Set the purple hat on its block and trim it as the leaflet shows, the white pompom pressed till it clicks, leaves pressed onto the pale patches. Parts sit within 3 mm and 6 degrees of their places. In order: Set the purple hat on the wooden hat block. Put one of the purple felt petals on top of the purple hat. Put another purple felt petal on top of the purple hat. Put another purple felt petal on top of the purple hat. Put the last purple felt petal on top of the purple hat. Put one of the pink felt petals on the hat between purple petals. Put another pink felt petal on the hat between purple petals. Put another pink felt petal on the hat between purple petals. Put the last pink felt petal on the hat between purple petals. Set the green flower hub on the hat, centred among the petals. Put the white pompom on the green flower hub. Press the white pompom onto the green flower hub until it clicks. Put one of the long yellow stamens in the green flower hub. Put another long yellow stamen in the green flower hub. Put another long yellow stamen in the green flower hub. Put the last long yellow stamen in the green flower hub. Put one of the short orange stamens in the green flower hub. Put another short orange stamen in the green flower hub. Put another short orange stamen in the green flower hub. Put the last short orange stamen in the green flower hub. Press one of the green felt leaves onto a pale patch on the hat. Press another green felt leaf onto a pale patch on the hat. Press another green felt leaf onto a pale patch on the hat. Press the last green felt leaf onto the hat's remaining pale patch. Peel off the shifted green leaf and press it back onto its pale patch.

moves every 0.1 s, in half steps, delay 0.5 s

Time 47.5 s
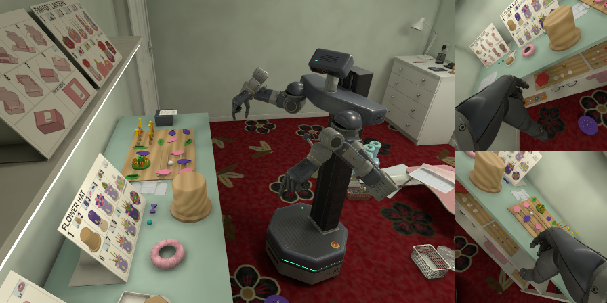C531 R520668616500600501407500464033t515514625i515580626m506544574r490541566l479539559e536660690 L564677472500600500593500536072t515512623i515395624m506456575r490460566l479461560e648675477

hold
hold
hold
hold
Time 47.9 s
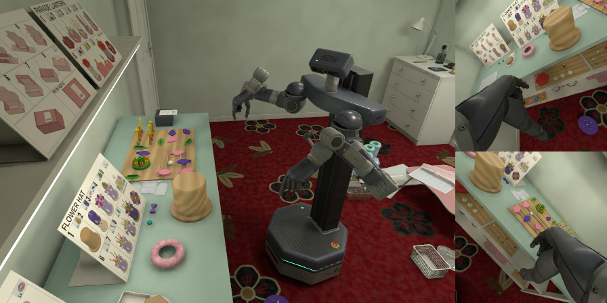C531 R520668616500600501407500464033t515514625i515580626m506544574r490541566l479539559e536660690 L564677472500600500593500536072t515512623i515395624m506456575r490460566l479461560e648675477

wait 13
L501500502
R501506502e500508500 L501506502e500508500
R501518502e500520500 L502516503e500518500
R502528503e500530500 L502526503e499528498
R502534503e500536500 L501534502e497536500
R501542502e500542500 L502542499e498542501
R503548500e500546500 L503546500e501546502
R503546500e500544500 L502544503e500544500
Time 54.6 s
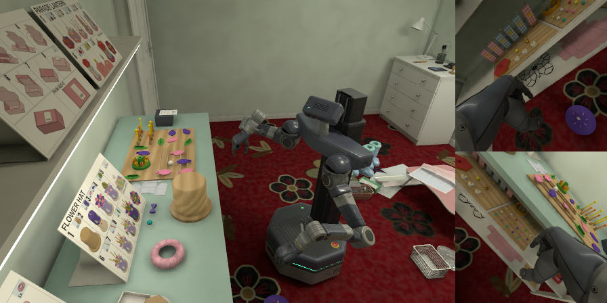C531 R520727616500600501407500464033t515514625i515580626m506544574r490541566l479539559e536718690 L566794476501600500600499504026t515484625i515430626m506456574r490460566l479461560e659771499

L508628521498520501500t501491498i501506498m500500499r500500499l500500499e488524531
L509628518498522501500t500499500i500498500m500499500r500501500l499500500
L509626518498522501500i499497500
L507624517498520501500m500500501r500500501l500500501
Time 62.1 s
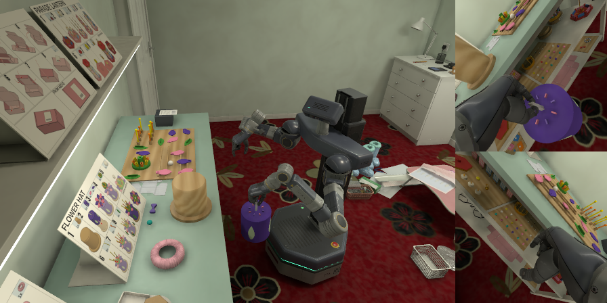C531 R520727616500600501407500464033t515514625i515580626m506544574r490541566l479539559e536718690 L536732520500600500594500467000t515464624i516443625m506456570r490459563l479460557e613728479

L503498500
hold
hold
hold
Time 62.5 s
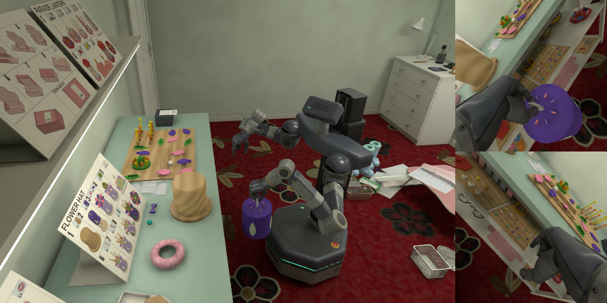C531 R520726616500600501407500464033t515514625i515580626m506544574r490541566l479539559e536718690 L537730520500600500594500467000t515464624i516443625m506456570r490459563l479460557e612727479

L503498500
hold
hold
hold
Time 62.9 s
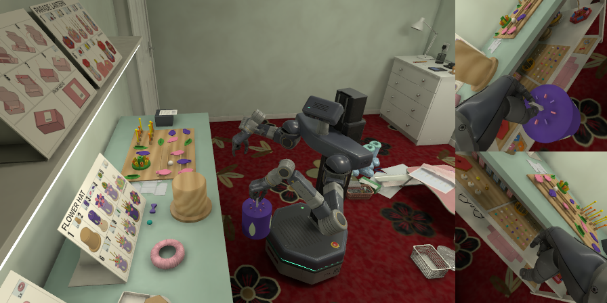C531 R520726616500600501407500464033t515514625i515580626m506544574r490541566l479539559e536718690 L537730520500600500594500467000t515464624i516443625m506456570r490459563l479460557e612727479

R501498502 L501496502
R501492502 L501492502
R501486502e500488500 L503486500e502484499
R503480500e500480500 L503480500e504476499
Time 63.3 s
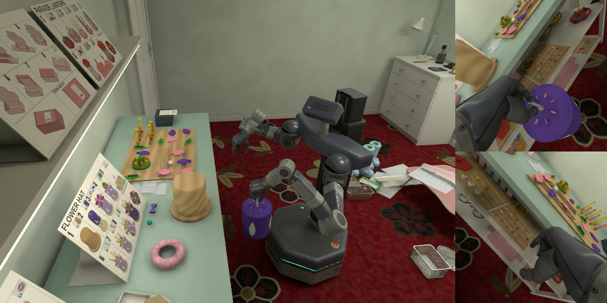C531 R520726616500600501407500464033t515514625i515580626m506544574r490541566l479539559e536718690 L537729520500600500594500467000t515464624i516443625m506456570r490459563l479460557e612727479

R503474500 L503474500
R503470500e499472498 L501468502e498472501
R500462500e500464500 L500462500e498462501
R500456500e500456500 L501454502e500456500
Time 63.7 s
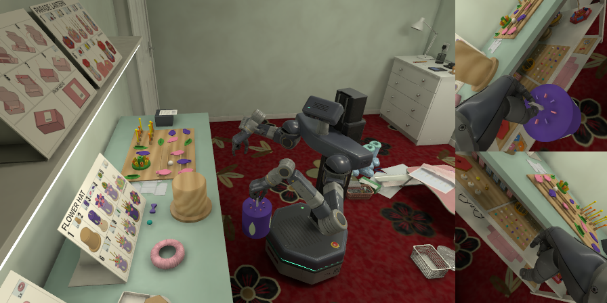C531 R520725616500600501407500464033t515514625i515580626m506544574r490541566l479539559e536717690 L537728521500600500594500467000t515464624i516443625m506456570r490459563l479460557e612725479

R503454500e500456500 L503452500e498456501
R503448500e499452498 L503448500e498450501
R501450502e499454498 L501450502e498452501
R501454502e500458500 L501454502e498456501
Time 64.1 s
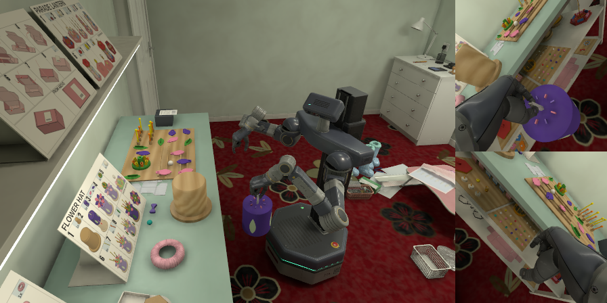C531 R520719616500600501407500464033t515514625i515580626m506544574r490541566l479539559e536710690 L537722520500600500594500467000t515464624i516443625m506456570r490459563l479460557e612718479

R501456502e500458500 L501456502e498458501
R503454500e499456498 L503454500e498456501
R503456500e500456500 L503454500e500456500
R501456502e500458500 L503456500e500458500
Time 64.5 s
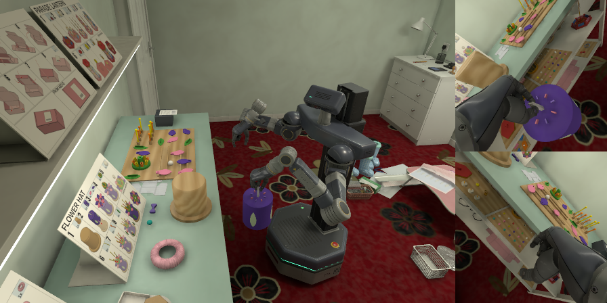C531 R520710616500600501407500464033t515514625i515580626m506544574r490541566l479539559e536702690 L537712520500600500594500467000t515464624i516443625m506456570r490459563l479460557e612710479

R501456502e500458500 L501456502e500458500
R502456499e500458500 L501456502e498456501
R503460500e499460498 L503458500e498460501
R501460502e500462500 L502460499e498462501
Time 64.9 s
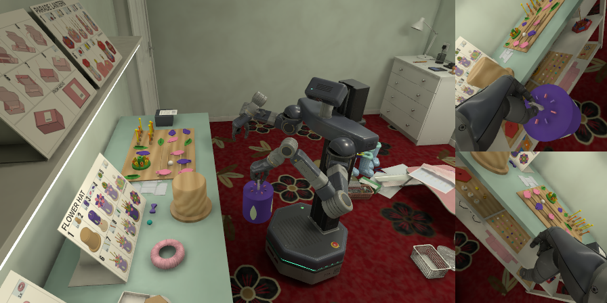C531 R520698616500600501407500464033t515514625i515580626m506544574r490541566l479539559e536689690 L537701520500600500594500467000t515464624i516443625m506456570r490459563l479460557e612697479

R501458502e500460500 L501458502e498460501
R503456500e499458498 L501454502e498456501
R503454500e499456498 L503452500e498454501
R503452500e499454498 L503452500e500454500
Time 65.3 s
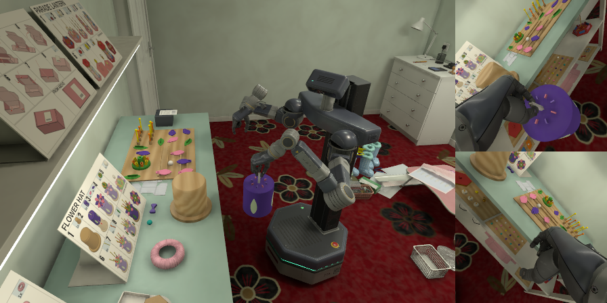C531 R520690616500600501407500464033t515514625i515580626m506544574r490541566l479539559e536682690 L537693521500600500594500467000t515464624i516443625m506456570r490459563l479460557e612690479

R501456502e500458500 L503456500e500458500
R501456502e500458500 L503456500e498458501
R503456500e500456500 L501454502e498456501
R503454500e500456500 L501454502e498456501
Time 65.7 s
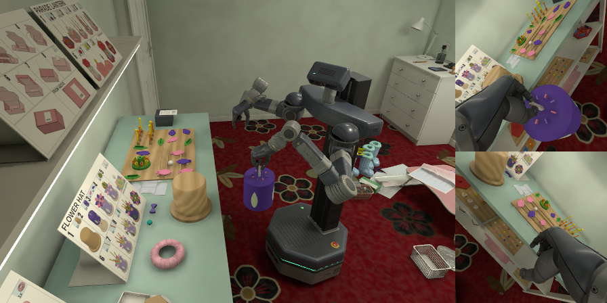C531 R520679616500600501407500464033t515514625i515580626m506544574r490541566l479539559e536670690 L537682520500600500594500467000t515464624i516443625m506456570r490459563l479460557e612678479

R503454500e499456498 L503454500e498456501
R501454502e499456498 L503454500e500456500
R501456502e500458500 L501456502e500456500
R503454500e500456500 L501454502e498456501
